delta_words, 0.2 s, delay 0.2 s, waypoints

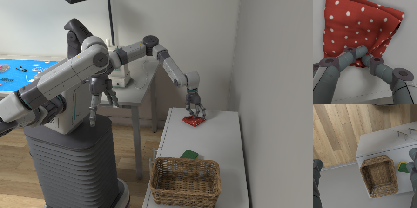R -207 538 875, 0 100 0, 37 0 93, 126, tips 0 -75 146, 12 74 147, -12 74 147. L 196 907 1405, 8 99 -7, -81 11 58, 17, tips 0 4 145, 12 -4 148, -12 -57 147. Camera 926, -1 51 86, 100 3 0

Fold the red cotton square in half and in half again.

R right 0 L down 2 near 1 tipaway 2 tipleft 3 close 16t500494497i500511495m500502500
